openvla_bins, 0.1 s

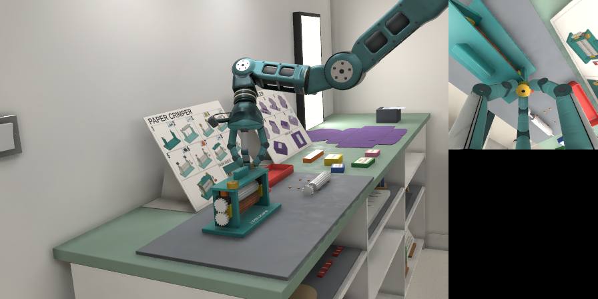R 63 35 1254, 7 98 20, 15 -20 97, 22, tips 0 -19 151, 17 10 151, -16 9 151. Base. Camera 1277, -7 -98 -19

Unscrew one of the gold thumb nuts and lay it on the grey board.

128 128 128 129 132 130 35 128 126 129 131 130 129 125 130 129 128 128 128
